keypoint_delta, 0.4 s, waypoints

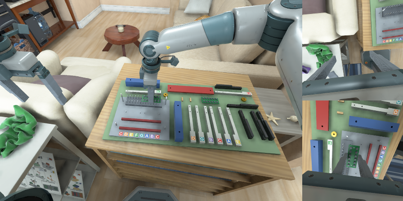R 2 484 420, 0 100 0, -9 0 -100, 39. L -364 352 298, 0 100 0, 100 0 -9, 128. Base. Camera 588, 0 77 64, 100 0 0

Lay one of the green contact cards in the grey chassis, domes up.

R415543472498499492500500511 L500500500500500500500500500 B500500500
